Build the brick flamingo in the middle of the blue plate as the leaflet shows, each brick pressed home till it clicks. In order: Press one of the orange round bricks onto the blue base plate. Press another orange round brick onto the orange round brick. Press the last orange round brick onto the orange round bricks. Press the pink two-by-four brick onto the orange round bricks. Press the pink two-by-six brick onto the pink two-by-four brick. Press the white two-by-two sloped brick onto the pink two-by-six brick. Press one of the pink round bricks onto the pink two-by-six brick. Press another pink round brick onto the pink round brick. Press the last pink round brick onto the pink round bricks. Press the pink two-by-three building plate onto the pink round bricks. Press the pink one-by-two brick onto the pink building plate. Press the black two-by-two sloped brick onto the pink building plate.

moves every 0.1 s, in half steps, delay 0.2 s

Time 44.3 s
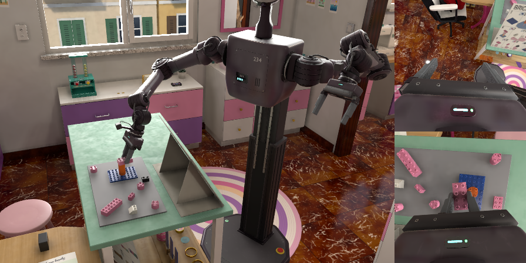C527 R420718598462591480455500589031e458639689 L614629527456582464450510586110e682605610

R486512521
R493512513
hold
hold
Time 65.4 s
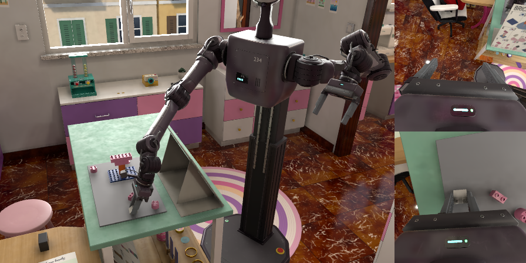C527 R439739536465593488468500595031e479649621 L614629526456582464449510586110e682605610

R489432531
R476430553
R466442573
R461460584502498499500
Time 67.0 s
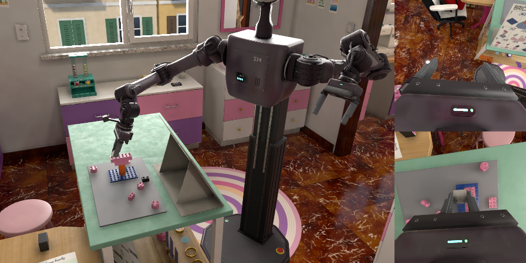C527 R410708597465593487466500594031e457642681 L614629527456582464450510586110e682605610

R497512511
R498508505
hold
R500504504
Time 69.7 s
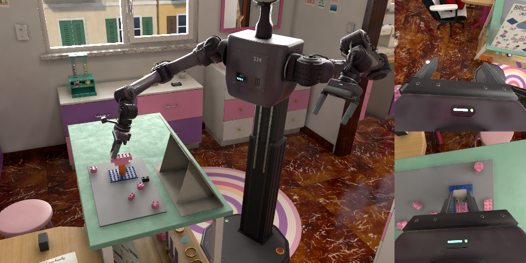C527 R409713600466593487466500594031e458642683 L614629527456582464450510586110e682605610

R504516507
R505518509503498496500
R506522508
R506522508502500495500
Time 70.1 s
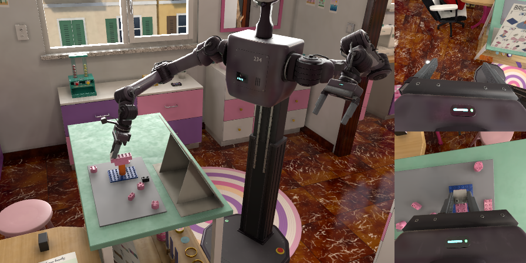C527 R408714600466593487466500594031e458642683 L614629527456582464450510586110e682605610

R507524510
R507526510503500494500
hold
hold
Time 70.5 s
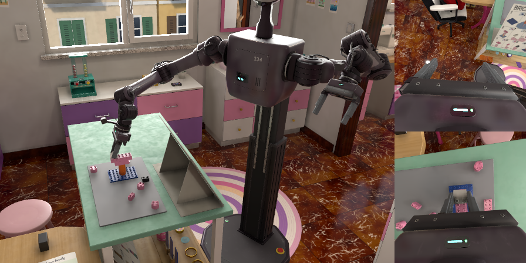C527 R408714600466593488466500594031e458642682 L614629527456582464450510586110e682605610

R504514507501500497500
R501502506498500501500
R500500504
R499498503
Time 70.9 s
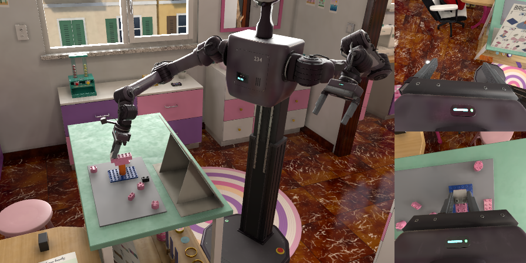C527 R409714600466593488466500594031e458642682 L614629527456582464450510586110e682605610

hold
R500500504
R500502504
hold
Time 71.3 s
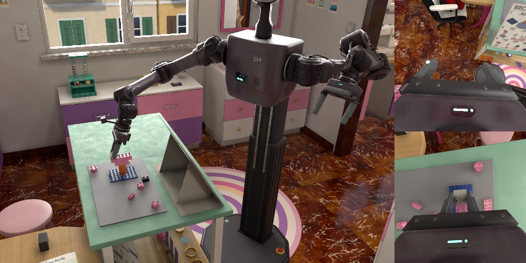C527 R408713600466593487466500594031e458642683 L614629527456582464450510586110e682605610

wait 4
R500506504
R500510504
R502512504501500497500
R503512505
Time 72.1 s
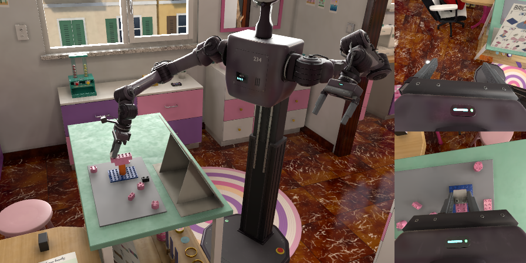C527 R408713600466593488466500594031e458642683 L614629527456582464450510586110e682605610

R504514507501498497500
R504518507503498496500
R505520509
R505522509502500495500
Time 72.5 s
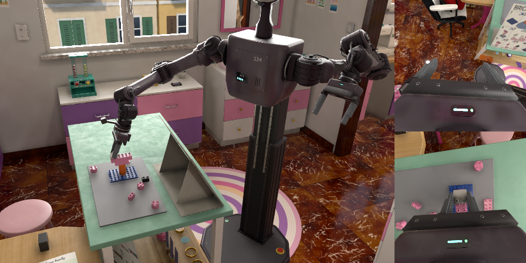C527 R409714600467593488465500594031e458642682 L614629527456582464450510586110e682605610

hold
R507524510503500494500
hold
hold
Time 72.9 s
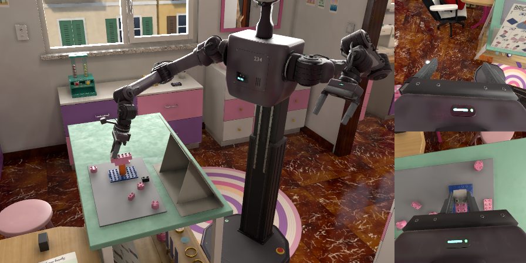C527 R408714600467594488466500594031e457642681 L614629527456582464450510586110e682605610

hold
R510526510503498494500
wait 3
R508528511503500494500
R510528510504500491500
hold
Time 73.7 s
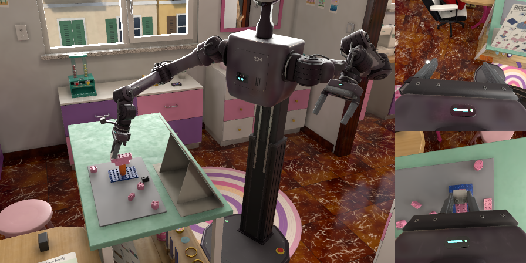C527 R409714600468594488466500594031e457642681 L614629527456582464450510586110e682605610

hold
R508528511
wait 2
R511530512503498494500
R511530512505498493500
hold
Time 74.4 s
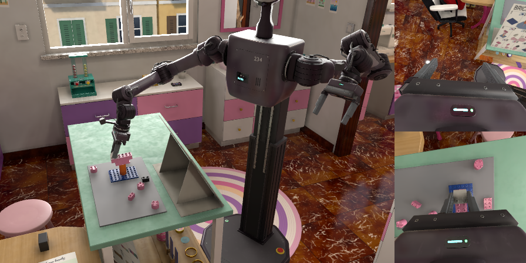C527 R409714600470595489466500594031e457643681 L614629527456582464450510586110e682605610

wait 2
R509532513
R511532512504500491500
hold
R511532512
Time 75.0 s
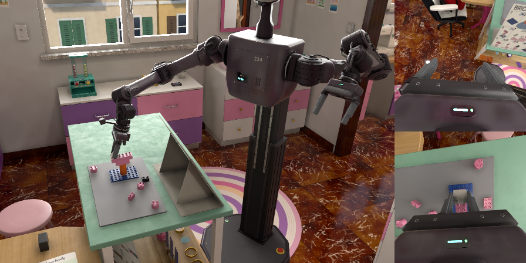C527 R409714600470595489466500594031e457643680 L614629527456582464450510586110e682605610

hold
hold
R505516509499498503500
R500500504496498509500
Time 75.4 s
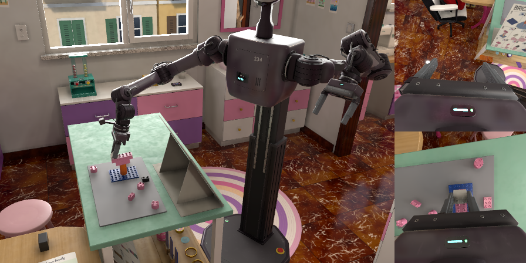C527 R409714600471595490466500594031e457643679 L614629527456582464450510586110e682605610

R497496504498500508500
R497496504
R502498504
hold
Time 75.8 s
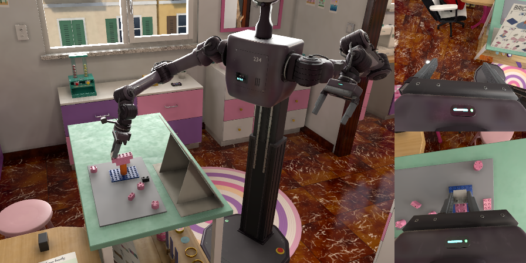C527 R409713600467594488465500594031e457642682 L613629527456582464450510586110e682605610

hold
hold
hold
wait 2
R499506503498502496500
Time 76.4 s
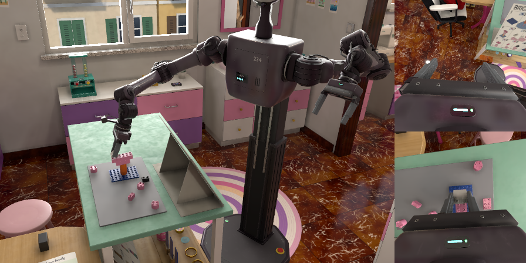C527 R409713600467594488465500594031e457642683 L614629527456582464450510586110e682605610

R501510502499502494500
R502510504
R500510504
R501510506
R502512508
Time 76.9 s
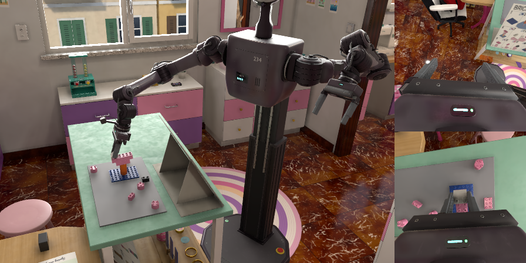C527 R409714600469594488466501594031e457642682 L614629527456582464450510586110e682605610

R504514507501500497500
R504516507
R504518507503500496500
R505520509
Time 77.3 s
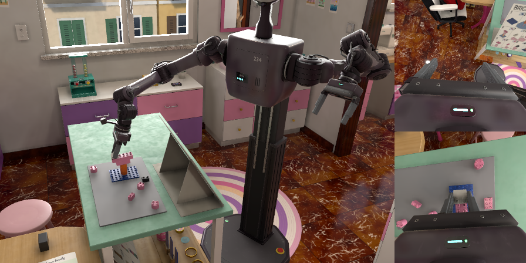C527 R409714600469594488466501594031e458642682 L614629527456582464450510586110e682605610

R505518509502500495500
R505516509
R505516509503500496500
hold
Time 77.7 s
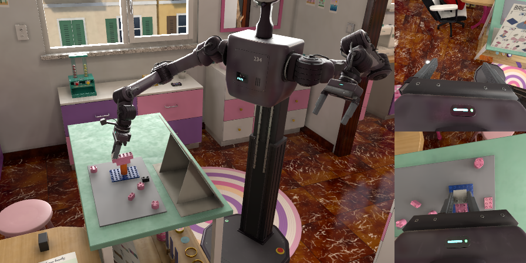C527 R409715601470595488466501594031e458643681 L614629527456582464450510586110e682605610

R504516507
hold
hold
R505518509
R506520508
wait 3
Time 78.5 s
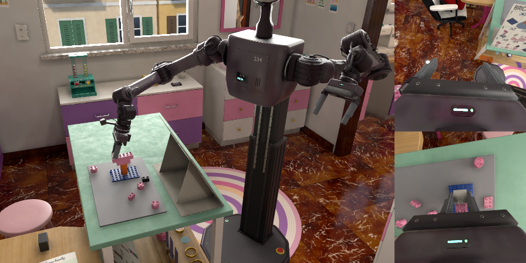C527 R410715601470595489466501594031e458643681 L614629527456582464450510586110e682605610

R507522510502500495500
R507524510503500494500
hold
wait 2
R505516509501500497500
